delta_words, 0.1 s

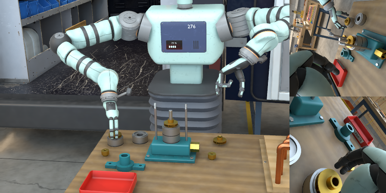R -138 628 1448, 0 100 0, 7 0 -100, 61, tips 13 2 105, 18 76 105, 3 75 105. L 248 435 1276, -12 91 -40, 96 0 -28, 36, tips 12 -6 104, 13 -73 105, 5 -36 62. Base. Camera 673, -1 32 95, 100 4 0

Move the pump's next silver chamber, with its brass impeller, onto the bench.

R right 5 up 32 near 2 tipaway 0 open 10t500495500i500505500m500505500 L right 0 close 1t500500500i500501500m500500500 B500500500
